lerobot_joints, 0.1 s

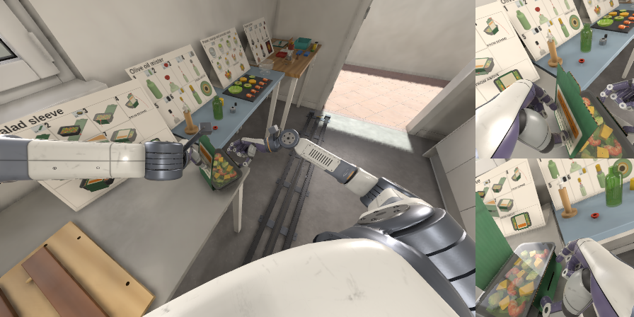R joints 15 53 -22 105 100 -46 17, 502 -179 824, -17 82 -55, 98 21 0, 42, tips 14 8 118, 15 87 121, 6 44 74, -10 40 66, -22 39 60. L joints 103 21 -108 122 47 -71 133, 482 -52 900, 9 -41 -91, -98 -19 -1, 24, tips 16 -19 124, 15 -73 125, 6 -43 75, -10 -40 66, -21 -39 60. Torso joints 597. Base. Camera 121 -31 1305, 60 -26 -76, -40 -92 0
{"right_j1.pos": 14.6, "right_j2.pos": 53.1, "right_j3.pos": -22.2, "right_j4.pos": 105.4, "right_j5.pos": 99.8, "right_j6.pos": -45.8, "right_j7.pos": 16.8, "right_grip.pos": 44, "right_thumb_x.pos": 13.9, "right_thumb_y.pos": 8.2, "right_thumb_z.pos": 118.4, "right_index_x.pos": 14.6, "right_index_y.pos": 87.4, "right_index_z.pos": 120.7, "right_middle_x.pos": 6.1, "right_middle_y.pos": 43.6, "right_middle_z.pos": 74.2, "right_ring_x.pos": -9.9, "right_ring_y.pos": 40.3, "right_ring_z.pos": 66.3, "right_little_x.pos": -21.6, "right_little_y.pos": 38.9, "right_little_z.pos": 59.8, "left_j1.pos": 102.9, "left_j2.pos": 20.7, "left_j3.pos": -107.6, "left_j4.pos": 122.1, "left_j5.pos": 47.2, "left_j6.pos": -71.4, "left_j7.pos": 133.5, "left_grip.pos": 25, "left_thumb_x.pos": 15.5, "left_thumb_y.pos": -19.2, "left_thumb_z.pos": 124.5, "left_index_x.pos": 15.1, "left_index_y.pos": -73.2, "left_index_z.pos": 125.0, "left_middle_x.pos": 6.4, "left_middle_y.pos": -43.5, "left_middle_z.pos": 74.7, "left_ring_x.pos": -9.7, "left_ring_y.pos": -40.5, "left_ring_z.pos": 66.1, "left_little_x.pos": -20.8, "left_little_y.pos": -38.8, "left_little_z.pos": 59.6, "t1.pos": 597.0, "forward.pos": 0.0, "left.pos": 0.0, "turn_left.pos": 0.0}

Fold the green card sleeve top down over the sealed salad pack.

{"right_j1.pos": 14.5, "right_j2.pos": 52.8, "right_j3.pos": -22.4, "right_j4.pos": 105.2, "right_j5.pos": 99.7, "right_j6.pos": -45.7, "right_j7.pos": 16.6, "right_grip.pos": 45, "right_thumb_x.pos": 14.5, "right_thumb_y.pos": 7.0, "right_thumb_z.pos": 119.3, "right_index_x.pos": 14.7, "right_index_y.pos": 87.3, "right_index_z.pos": 120.8, "right_middle_x.pos": 6.1, "right_middle_y.pos": 43.6, "right_middle_z.pos": 74.3, "right_ring_x.pos": -9.9, "right_ring_y.pos": 40.4, "right_ring_z.pos": 66.4, "right_little_x.pos": -21.4, "right_little_y.pos": 38.9, "right_little_z.pos": 59.8, "left_j1.pos": 103.0, "left_j2.pos": 18.3, "left_j3.pos": -107.4, "left_j4.pos": 118.4, "left_j5.pos": 45.4, "left_j6.pos": -67.4, "left_j7.pos": 128.0, "left_grip.pos": 25, "left_thumb_x.pos": 16.6, "left_thumb_y.pos": -20.1, "left_thumb_z.pos": 124.8, "left_index_x.pos": 15.0, "left_index_y.pos": -73.3, "left_index_z.pos": 125.0, "left_middle_x.pos": 6.6, "left_middle_y.pos": -43.5, "left_middle_z.pos": 74.5, "left_ring_x.pos": -10.5, "left_ring_y.pos": -40.5, "left_ring_z.pos": 65.7, "left_little_x.pos": -21.0, "left_little_y.pos": -39.4, "left_little_z.pos": 59.2, "t1.pos": 596.9, "forward.pos": 0.0, "left.pos": 0.0, "turn_left.pos": 0.0}
